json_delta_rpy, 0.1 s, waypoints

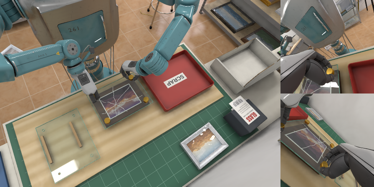R 398 -95 66, -1 0 -100, 100 0 -1, 17, tips 17 31 124, 24 64 125, 6 62 125. L 398 96 66, 0 0 -100, 86 52 0, 17, tips 15 -30 124, 24 -62 126, 6 -62 125. Base. Camera 770 -130 768, -35 28 -89, 51 86 6

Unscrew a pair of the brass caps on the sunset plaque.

{"right": {"position": {"x": 0.4, "y": -0.4, "z": 0.9}, "rotation": {"roll": 0.0, "pitch": 0.0, "yaw": 26.1}, "grip": 0.02, "thumb": {"thumb_x": -0.2, "thumb_y": 13.6, "thumb_z": -4.3}, "index": {"index_x": -0.7, "index_y": -5.6, "index_z": -1.7}, "middle": {"middle_x": 0.4, "middle_y": -7.0, "middle_z": -3.0}}, "left": {"position": {"x": -0.1, "y": -0.3, "z": 1.1}, "rotation": {"roll": 0.0, "pitch": 0.0, "yaw": 26.9}, "grip": 0.03, "thumb": {"thumb_x": 1.5, "thumb_y": -14.3, "thumb_z": -4.8}, "index": {"index_x": -2.1, "index_y": 9.5, "index_z": -3.0}, "middle": {"middle_x": -0.1, "middle_y": 8.3, "middle_z": -3.6}}, "base": {"forward": -0.5, "left": 0.3, "turn_left": 0.0}}
